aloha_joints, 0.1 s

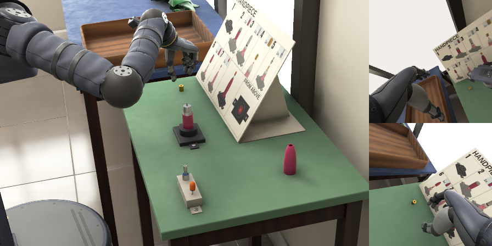R joints 66 56 -68 119 57 -67 37, 519 -177 89, 1 -1 -100, 90 43 1, 46, tips 15 16 124, 23 77 126, 7 77 126, -10 40 66, -22 39 59. L joints 115 15 -82 97 79 -96 80, 508 -24 334, 0 0 -100, -100 0 0, 96, tips 15 12 123, 21 -106 124, 4 -106 125, -13 -107 122, -28 -104 102. Torso joints 604. Base. Camera -37 -1609 822, 31 80 -51, 92 -39 -6
[2.002, 0.265, -1.430, 1.688, 1.373, -1.678, 1.398, 1.00, 0.015, 0.012, 0.123, 0.021, -0.106, 0.124, 0.004, -0.106, 0.125, -0.013, -0.107, 0.122, -0.028, -0.104, 0.102, 1.144, 0.979, -1.192, 2.069, 0.990, -1.165, 0.646, 0.48, 0.015, 0.016, 0.124, 0.023, 0.077, 0.126, 0.007, 0.077, 0.126, -0.010, 0.040, 0.066, -0.022, 0.039, 0.059, 0.604, 0.000, 0.000, 0.000]

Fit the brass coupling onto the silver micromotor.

[2.002, 0.264, -1.430, 1.688, 1.374, -1.678, 1.399, 1.00, 0.015, 0.012, 0.123, 0.021, -0.106, 0.124, 0.004, -0.106, 0.125, -0.013, -0.107, 0.122, -0.028, -0.104, 0.102, 1.133, 0.872, -1.221, 1.969, 1.022, -1.098, 0.491, 0.48, 0.015, 0.016, 0.124, 0.023, 0.077, 0.126, 0.007, 0.077, 0.126, -0.010, 0.040, 0.066, -0.021, 0.039, 0.059, 0.604, 0.000, 0.000, 0.000]
